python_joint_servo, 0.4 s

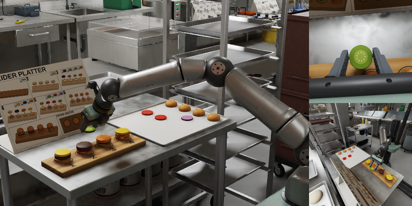R joints -10 53 37 62 115 -48 60, 767 306 87, 63 0 -78, 1 -100 0, 46. Torso joints 459. Camera -555 1243 725, 68 -66 -32, -69 -72 0
arm.servo_j([-0.168, 0.931, 0.642, 1.079, 2.007, -0.842, 1.049])
arm.gripper.move(0.046)
torso.move(0.459)

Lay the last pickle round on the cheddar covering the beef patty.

arm.servo_j([-0.356, 0.987, 0.635, 0.934, 1.992, -0.966, 1.110])
arm.gripper.move(0.045)
